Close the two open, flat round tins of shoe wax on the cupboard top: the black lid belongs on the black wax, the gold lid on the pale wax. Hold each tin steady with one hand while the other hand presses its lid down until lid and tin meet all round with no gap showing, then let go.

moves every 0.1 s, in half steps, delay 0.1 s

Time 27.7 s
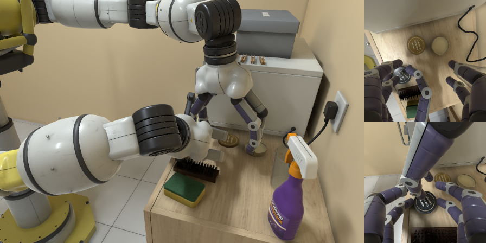C530 R518612415532559575592500461071t529450734i529547734m471550734r471450734e376590353 L539600408518598501583486446139t529583735i529418735m471405736r471582735e468528510

Rm500504500 L532438524
R502498499495504503500r500499500 L547442534
R501492502489508505500 L548448536m500502500
R502486504484512508500e504484487 L538464530
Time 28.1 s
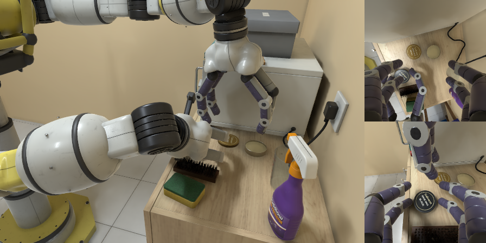C530 R518611415533562572591500458083t529446734i529555734m471555734r471445734e376589352 L547586414517599501583486445139t529583735i529418735m471416735r471582735e468519511

R503486505480514510500 L530476523
R505484506477514512500 L517490511
R505486506477514512500
R504490507478514514500 L500500500
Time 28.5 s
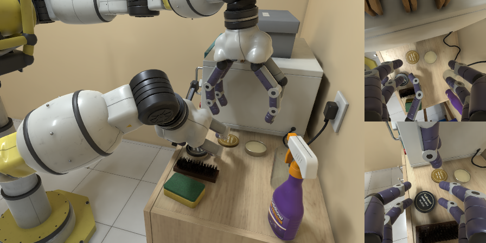C530 R518609415535572560586500450083t529446734i529555734m471555734r471445734e377586350 L551583417517599500583486445139t529583735i529418735m471417735r471582735e468517511

R504494507479516515500
R504496507485510510500
R502498504493504504500
L499500498
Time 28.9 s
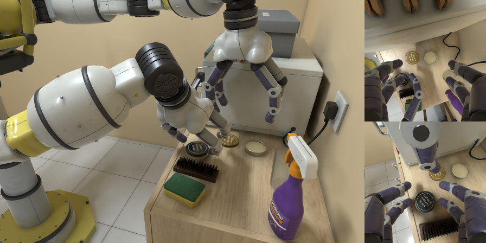C530 R519608416533582547581500442084t529446734i529555734m471555734r471445734e382579353 L551583418518598501583486446139t529583735i529418735m471417735r471582735e468517511

hold
Rt500503500i500497500m500497500r500503500
Rt500511500i500488500m500488500r500511500
Rt500511500r500511500
